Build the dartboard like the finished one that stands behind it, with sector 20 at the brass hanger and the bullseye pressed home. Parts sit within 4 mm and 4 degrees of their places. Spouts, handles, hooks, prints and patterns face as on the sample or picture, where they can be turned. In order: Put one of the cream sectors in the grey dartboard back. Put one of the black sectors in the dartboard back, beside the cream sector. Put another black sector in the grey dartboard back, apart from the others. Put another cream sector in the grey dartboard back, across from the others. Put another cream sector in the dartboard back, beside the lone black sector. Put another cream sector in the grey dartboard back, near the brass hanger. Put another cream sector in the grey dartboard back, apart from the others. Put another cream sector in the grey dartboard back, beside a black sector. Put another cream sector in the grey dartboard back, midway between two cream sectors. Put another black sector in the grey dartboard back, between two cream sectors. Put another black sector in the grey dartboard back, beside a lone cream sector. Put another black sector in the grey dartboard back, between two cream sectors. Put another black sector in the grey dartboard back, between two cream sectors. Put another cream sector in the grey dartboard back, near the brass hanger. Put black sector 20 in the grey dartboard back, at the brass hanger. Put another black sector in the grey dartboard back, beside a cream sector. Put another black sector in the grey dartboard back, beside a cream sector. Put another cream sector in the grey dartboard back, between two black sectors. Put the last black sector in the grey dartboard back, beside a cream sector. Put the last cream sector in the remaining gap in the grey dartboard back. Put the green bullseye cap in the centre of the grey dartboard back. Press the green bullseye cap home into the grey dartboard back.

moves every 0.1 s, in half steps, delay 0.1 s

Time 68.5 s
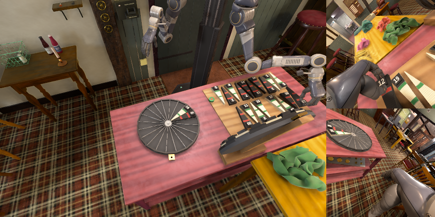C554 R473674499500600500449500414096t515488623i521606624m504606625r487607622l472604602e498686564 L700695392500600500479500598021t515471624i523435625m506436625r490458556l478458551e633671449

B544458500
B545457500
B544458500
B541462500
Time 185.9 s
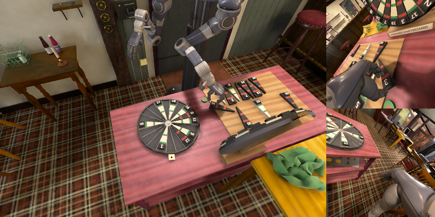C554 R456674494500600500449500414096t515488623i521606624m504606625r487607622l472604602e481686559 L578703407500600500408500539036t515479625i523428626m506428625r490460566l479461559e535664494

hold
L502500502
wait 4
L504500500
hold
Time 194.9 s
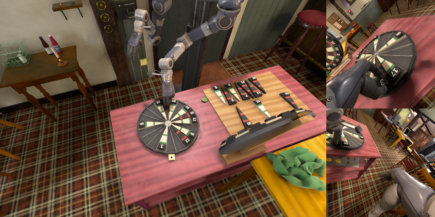C554 R456674494500600500449500414096t515488623i521606624m504606625r487607622l472604602e481686559 L502709414499600499491501600024t515474625i524436626m506435625r490457556l478458551e538664510

L502486502t500504500i500496500m500496500
L502476500t500506500i500492500m500494500r500500503l500500503
L504470500t500503500i500494499r500501504l500501503
L508464497r500502507l501502506
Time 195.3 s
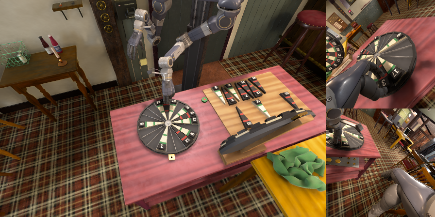C554 R456674494500600500449500414096t515488623i521606624m504606625r487607622l472604602e481686559 L502705415499600499491501600034t515479625i524429626m506429625r490457557l478459552e537662511

L513460494502500500500r500501504l500501504
L523464491r500499504l500500503
L529472489r500500502l500500502
L525478489r500500502e489488495
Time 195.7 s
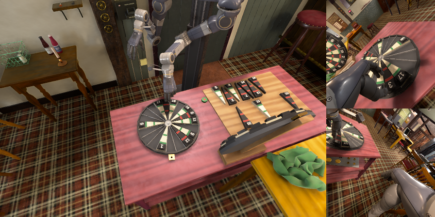C554 R456674494500600500449500414096t515488623i521606624m504606625r487607622l472604602e481686559 L505697413500600500491500600036t515479625i524427625m506428625r490458563l478460557e535660510

L517484492
Lr500501501l501500501
L504498500r500501501
hold
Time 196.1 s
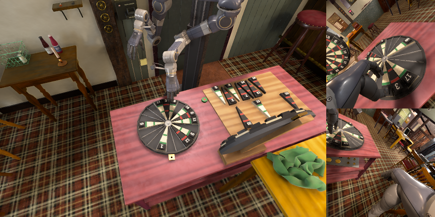C554 R456674494500600500449500414096t515488623i521606624m504606625r487607622l472604602e481686559 L508695411500600500491500600036t515479625i524427625m506428625r490460565l479460559e534659510

Lr500500501l500501501
Lr500500501
hold
L504498500
L508498497
L515498494
L529500489
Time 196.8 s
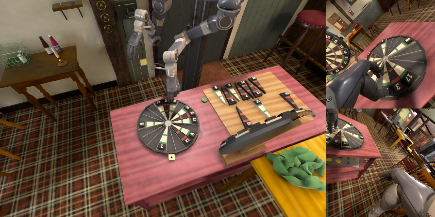C554 R456674494500600500449500414096t515488623i521606624m504606625r487607622l472604602e481686559 L509694411500600500491500600036t515479625i524427625m506428625r490460566l478461560e534659509

L542500483500498500500
L556500475
L569500468
L582498462e496506468
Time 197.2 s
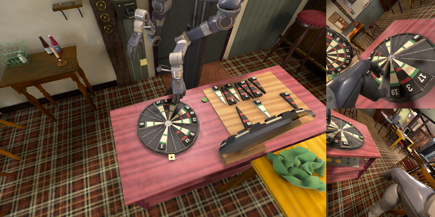C554 R456674494500600500449500414096t515488623i521606624m504606625r487607622l472604602e481686559 L521695405500600500490500600036t515479625i524427625m506428625r490460566l478461560e535661506

L592498457500498500500e493504460
L596500457e497508454
L598500458
L598500460500498500500
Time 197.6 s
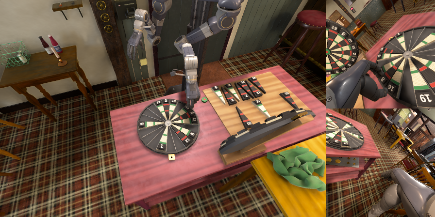C554 R456674494500600500449500414096t515488623i521606624m504606625r487607622l472604602e481686559 L541695395500600500490500599036t515479625i524427625m506428625r490460566l478461560e534663496

L598500462
L598500462
L599498464500498500500e510504430
L601498468e512502430
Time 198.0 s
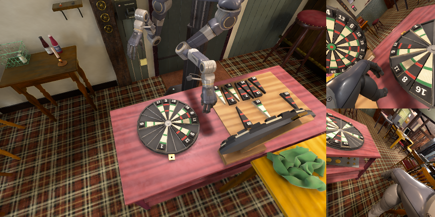C554 R456674494500600500449500414096t515488623i521606624m504606625r487607622l472604602e482686559 L563695386500600501488499599036t515479625i524427625m506428625r490460566l478461560e536665481

L601500470498498500500e520504429
L601500472e526504429
L600500476500498500500e530502426
L602500480e536500427
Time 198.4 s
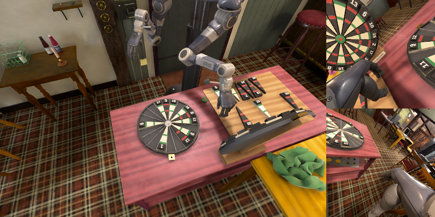C554 R456674494500600500449500414096t515488623i521606624m504606625r487607622l472604602e481686559 L585695380500600501487499599036t515479625i524427625m506428625r490460566l478461560e541666464

L603500484500498500500e540498431
L604498490e545496434
L604498494498498500500e549496438
L605498500e554496441
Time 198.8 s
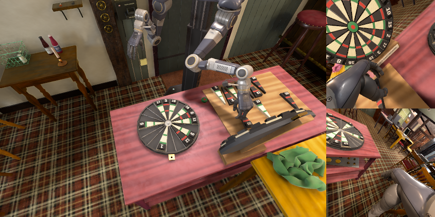C554 R456674494500600500449500414096t515488623i521606624m504606625r487607622l472604602e482686559 L608695376499600500486500599036t515479625i524427625m506428625r490460566l478461560e551665449

L605500506500498500500e558494445
L604500512500496500500e561494451
L603498518e563494456
L602498526e566494462
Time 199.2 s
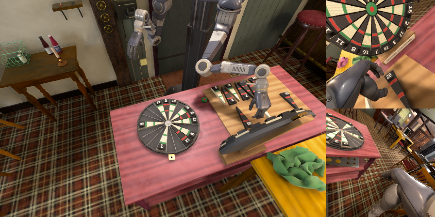C554 R456674494500600500449500414096t515488623i521606624m504606625r487607622l472604602e482686559 L631695378499600501484499599036t515479625i524427625m506428625r490460566l478461560e565663437

L598500533500498498500e569492466
L597500537e569492472
L595498541498498500500e572492478
L592498550498496500500e573492484
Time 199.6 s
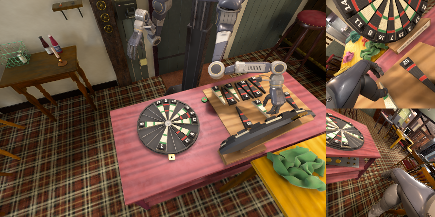C554 R456674494500600500449500414096t515488623i521606624m504606625r487607622l472604602e482686559 L654695386500600500483500599036t515479625i524427625m506428625r490460566l478461560e581661430

L589500554e573492487
L587498556e576492493
L584498561500498500500e576490499
L582498565e577490503
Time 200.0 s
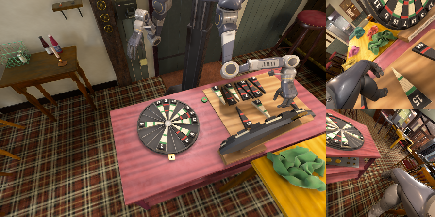C554 R456674494500600500449500414096t515488623i521606624m504606625r487607622l472604602e481686559 L671695396500600500482500598036t515479625i524427625m506428625r490460566l478461560e594660428

L580498567500498500500e578490509
L580500567e576488515
L576506568500498498500e575488519
L568514565
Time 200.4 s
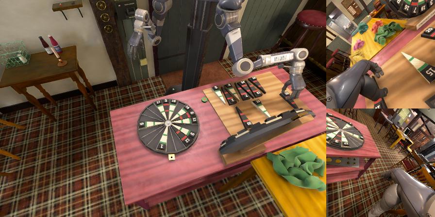C554 R456674494500600500449500414096t515488623i521606624m504606625r487607622l472604602e482686559 L692696412500600500480500598036t515479625i524427625m506428625r490460566l478461560e616657431

L559522556500498500500
L545526543
L534526534500498498500
L521524524
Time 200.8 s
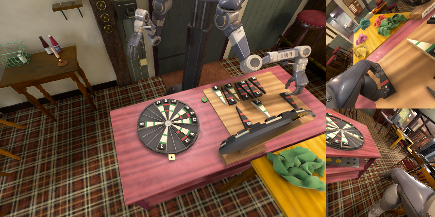C554 R456674494500600500449500414096t515488623i521606624m504606625r487607622l472604602e481686559 L703702422499600500479500598036t515479625i524427625m506428625r490460566l478461560e627657437

L512518515
L505510507
hold
L500500504
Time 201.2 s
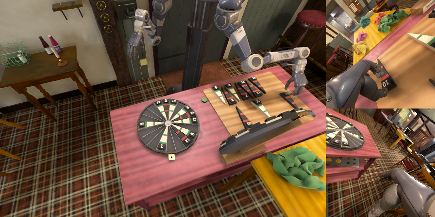C554 R456674494500600500449500414096t515488623i521606624m504606625r487607622l472604602e481686559 L704705424500600500479500598036t515479625i524427625m506428625r490460566l478461560e628657438

L500498504
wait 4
L496496502
hold
hold
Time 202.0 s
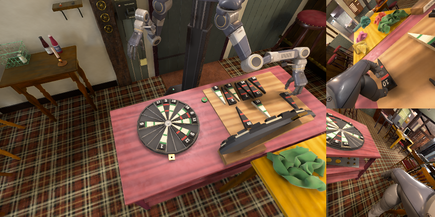C554 R456674494500600500449500414096t515488623i521606624m504606625r487607622l472604602e481686559 L704704424500600500479500598036t515479625i524427625m506428625r490460566l478461560e628657438

hold
L498506502
L498512502
L498516502
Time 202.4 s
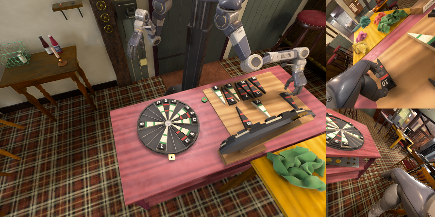C554 R456674494500600500449500414096t515488623i521606624m504606625r487607622l472604602e481686559 L704705424500600500479500598036t515479625i524427625m506428625r490460566l478461560e628658438

L500518502
L500516502
L498512504
L498506504
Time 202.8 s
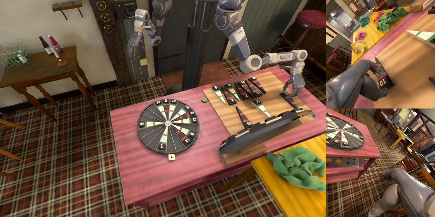C554 R456674494500600500449500414096t515488623i521606624m504606625r487607622l472604602e481686559 L704710424500600500479500598036t515479625i524427625m506428625r490460566l478461560e628659440

L500502502
hold
hold
L498498502
Le501494494
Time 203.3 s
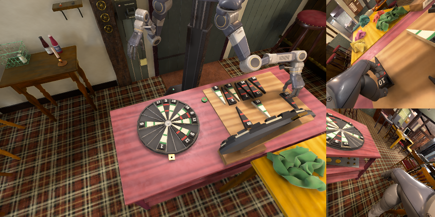C554 R456674494500600500449500414096t515488623i521606624m504606625r487607622l472604602e481686559 L704710424500600500479500598036t515479625i524427625m506428625r490460566l478461560e628659440

hold
hold
Lt500495500i500503500m500504500
Lt500494500i500504500m500505500
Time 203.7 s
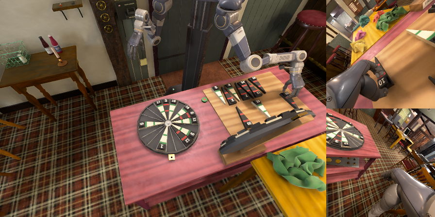C554 R456674494500600500449500414096t515488623i521606624m504606625r487607622l472604602e481686559 L704710424500600500479500598035t515478625i524428625m506428625r490460566l478461560e628659439

Lt500494500i500504500m500505500
Lt500495500i500504500m500505500
Lt500495500i500504500m500505500
Lt500500499i500504500m501500500
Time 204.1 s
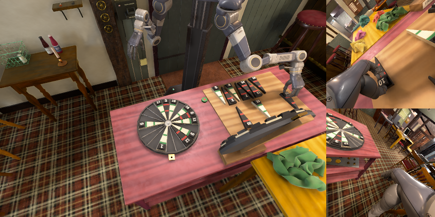C554 R456674494500600500449500414096t515488623i521606624m504606625r487607622l472604602e481686559 L704710424500600500479500598024t515472625i524433625m506434626r490460566l478461560e628659439

Lt500500499i500504500
Lt501493499i499501500m500503499
Lt502483496i499504499m499508498r500500497l501499498
Lt503475492i498508497m499511496
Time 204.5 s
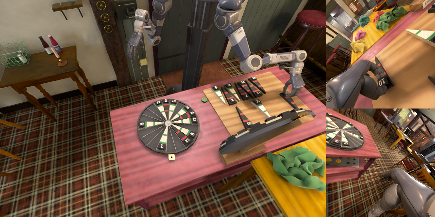C554 R456674494500600500449500414096t515488623i521606624m504606625r487607622l472604602e481686559 L704710424500600500479500598023t515472625i524434626m507434625r490460566l478461560e628659439

Li499511497m499512496r500500497l501500497
L500492502t502477492i499512496m499513495r500500497l501500497
L500486502r500500497
L498476502r500500497l500500498
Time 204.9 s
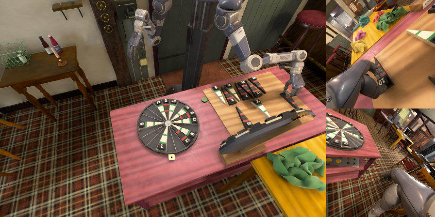C554 R456674494500600500449500414096t515488623i521606624m504606625r487607622l472604602e481686559 L704709424500600500479500598021t515470624i524434625m506435626r490460562l479461556e628659439

L498468502i498511497m500512495r500500497l500500498
L500460502
L500454502r500499497l500499498
L498458502
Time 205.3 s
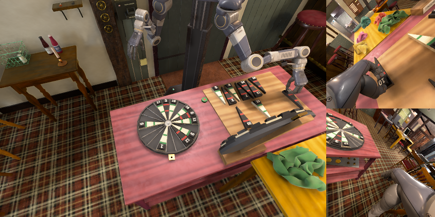C554 R456674494500600500449500414096t515488623i521606624m504606625r487607622l472604602e481686559 L704702424500600500479500598021t515470624i523434625m506435625r490460559l479460554e628657438

L498466502
L500474500t501478492r500499499l500499498
L500482502
hold
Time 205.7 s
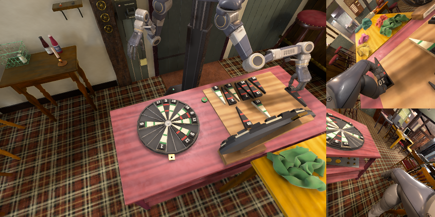C554 R456674494500600500449500414096t515488623i521606624m504606625r487607622l472604602e481686559 L704695424500600500479500598021t515470624i523434625m507435625r490459557l478459551e629654436

Lr499499499
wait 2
B502498500
B509492500
B519483500
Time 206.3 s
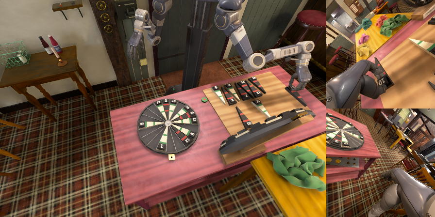C554 R456674494500600500449500414096t515488623i521606624m504606625r487607622l472604602e479686559 L704695424500600500479500598021t515470624i523434625m507435625r490458556l478459551e627654436

L492494499 B528475500
B536468500
B541464500
B544461500
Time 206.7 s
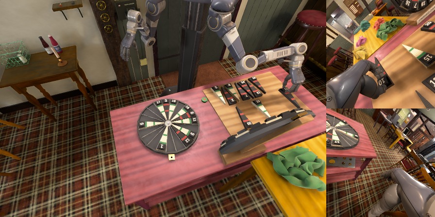C554 R438674488500600500449500414096t515488623i521606624m504606625r487607622l472604602e460686552 L686695419500600500479500598021t515470624i523434625m507435625r490458556l478459551e608654429

B545460500
B544461500
B540464500
B535469500
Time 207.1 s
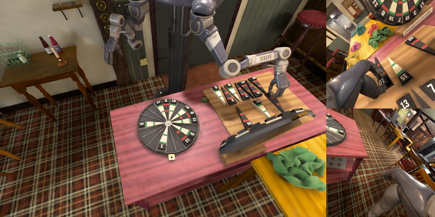C554 R413674480500600500449500414096t515488623i521606624m504606625r487607622l472604602e435686544 L660695410500600500479500598021t515470624i523434625m507435625r490458556l478459551e583654422

B528475500
B519483500
B509492500
Lt500478493m499513495r500499499
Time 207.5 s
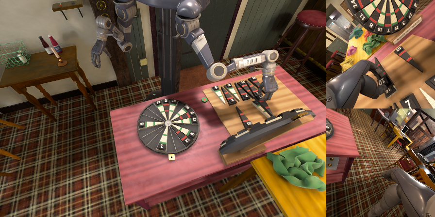C554 R398675475500600500449500414096t515488623i521606624m504606625r487607622l472604602e423686541 L646694406501600500479500598021t515470624i523434625m507435625r490458556l478459551e572654418

hold
hold
hold
L494496499500500500500
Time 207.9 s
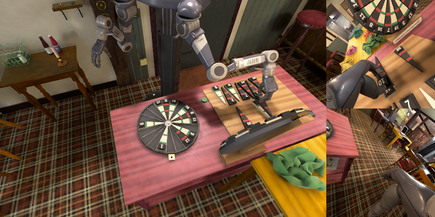C554 R400674475500600500449500414096t515488623i521606624m504606625r487607622l472604602e423686541 L647695406500600500479500598021t513470624i523435625m506435625r490457556l478459551e572654418

hold
hold
hold
Lt503478493i499510497
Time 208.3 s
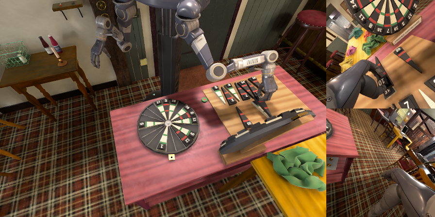C554 R399674475500600500449500414096t515488623i521606624m504606625r487607622l472604602e423686541 L646695405500600500479500598021t513470624i523435625m506435625r490457556l478459551e572654418

hold
L494498501500498500500
L490498497500496500500
L481498492500492500500
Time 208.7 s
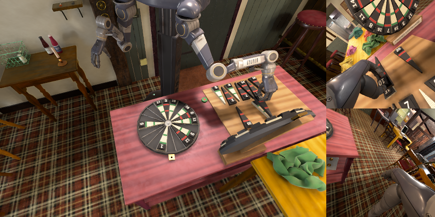C554 R399674475500600500449500414096t515488623i521606624m504606625r487607622l472604602e423686541 L646695405500600500477500597021t514471624i523435625m506435625r490457556l478459551e570655417

L468498486500488500500
L453498477500484500500
L440496469500480500500
L429496462500476500500e407520477
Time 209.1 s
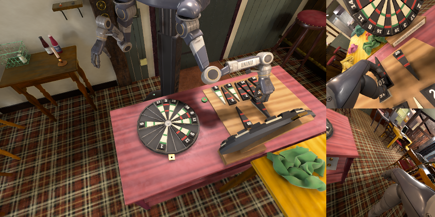C554 R399674475500600500449500414096t515488623i521606624m504606625r487607622l472604602e423686541 L639695402500600500469500595021t514471624i523435625m506435625r490457556l478459551e562657414

L419498459500472500500e389518481
L411498458500470500500e380518490
L408498456500470500500e379516502
L409498458500470500500e381512514
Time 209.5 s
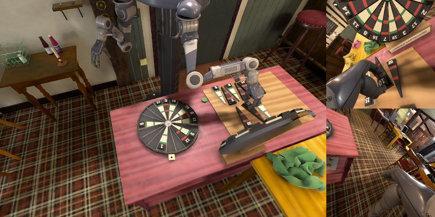C554 R399674475500600500449500414096t515488623i521606624m504606625r487607622l472604602e423686541 L619695391500600500447500585021t514471624i523435625m506435625r490457556l478459551e532663411

L409498460500470500500e384506522
L407498461500472502500e389500529
L405500463500474502500e395494534
L404500467500474500500e400488542
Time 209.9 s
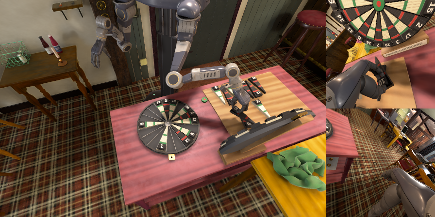C554 R399674475500600500449500414096t515488623i521606624m504606625r487607622l472604602e424686541 L601694383500600500431500573021t514471624i523435625m506435625r490457556l478459551e513663416

L402498469500474500500e407484545
L402498473500476502500e415480548
L403498477500478502500e425478549
L403498479500480500500e432478552
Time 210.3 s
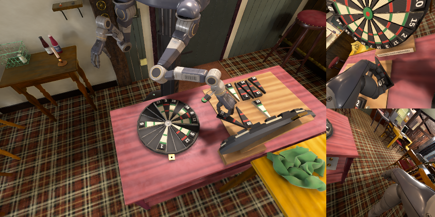C554 R398674475500600500449500414096t515488623i521606624m504606625r487607622l472604602e424686541 L577694376500600500417500556021t514471624i523435625m506435625r490457556l478459551e488659429

L401500483500482500500
L400500487500482502500
L400500491500482502500
L401498495500486500500
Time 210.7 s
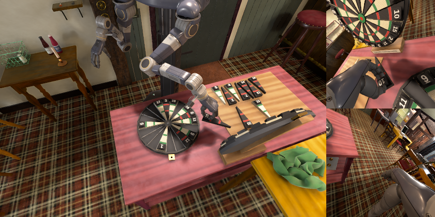C554 R398674475500600500449500414096t515488623i521606624m504606625r487607622l472604602e424686541 L554694373500600500410500544021t514471624i523435625m506435625r490457556l478459551e476655442

L401498499500488500500
L402500501500488502500e473484545
L402500505500488502500e477482541
L400500508500490502500e481488541
